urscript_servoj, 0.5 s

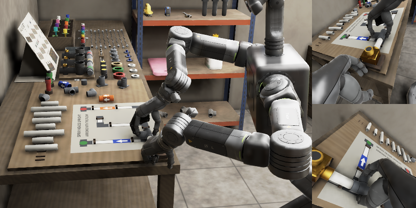R joints 107 5 -103 102 58 -76 97, 466 101 891, 2 3 -100, 99 15 3, 37, tips 11 18 124, 23 67 125, 6 74 126, -10 43 56, -22 42 51. L joints 64 86 -62 118 107 -50 -2, 397 287 886, -18 -29 -94, -85 52 0, 42, tips 15 -18 124, 23 -75 125, 6 -75 125, -10 -40 66, -21 -39 60. Torso joints 222. Base. Camera 346 1459 1571, 6 -92 -38, -100 -7 2
servoj([1.8661, 0.0869, -1.7983, 1.7833, 1.0135, -1.3179, 1.6940]) # right
rq_move(156) # right
set_thumb([0.011, 0.018, 0.124]) # right
set_index([0.023, 0.067, 0.125]) # right
set_middle([0.006, 0.074, 0.126]) # right
set_ring([-0.010, 0.043, 0.056]) # right
set_little([-0.022, 0.042, 0.051]) # right
servoj([1.1175, 1.5030, -1.0883, 2.0575, 1.8639, -0.8753, -0.0303]) # left
rq_move(143) # left
set_thumb([0.015, -0.018, 0.124]) # left
set_index([0.023, -0.075, 0.125]) # left
set_middle([0.006, -0.075, 0.125]) # left
set_ring([-0.010, -0.040, 0.066]) # left
set_little([-0.021, -0.039, 0.060]) # left
set_torso([0.222])
set_base([0.000, 0.000, 0.0000])

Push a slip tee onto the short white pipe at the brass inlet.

servoj([1.8659, 0.0964, -1.8011, 1.7963, 1.0017, -1.3117, 1.6948]) # right
rq_move(151) # right
set_thumb([0.014, 0.016, 0.125]) # right
set_index([0.024, 0.068, 0.125]) # right
set_middle([0.006, 0.075, 0.126]) # right
set_ring([-0.011, 0.043, 0.056]) # right
set_little([-0.021, 0.042, 0.051]) # right
servoj([1.1184, 1.5016, -1.0877, 2.0563, 1.8635, -0.8768, -0.0296]) # left
rq_move(142) # left
set_index([0.024, -0.076, 0.125]) # left
set_base([0.000, 0.000, 0.0003])
